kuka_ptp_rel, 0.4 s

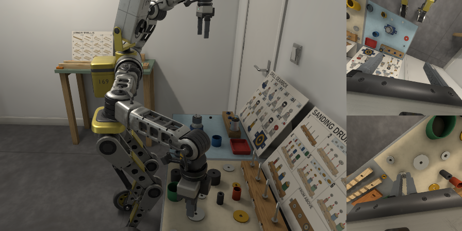R joints 80 99 -86 53 95 -86 -15, 211 -741 83, 0 0 -100, 51 86 0, 12. L joints 151 -17 -138 37 -9 110 -139, 401 -47 452, 0 0 -100, 0 100 0, 110. Torso joints 371. Base. Camera 83 -1243 613, 13 89 -43, 99 -15 0

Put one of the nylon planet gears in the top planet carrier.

R: PTP_REL {A1 7.53, A2 5.37, A3 3.25, A4 21.84, A5 -5.10, A6 -8.72, A7 14.22}
R: GRIP(0.5)
L: PTP_REL {A1 0.05, A2 0.04, A3 0.01, A4 0.28, A5 0.01, A6 -0.21, A7 0.04}
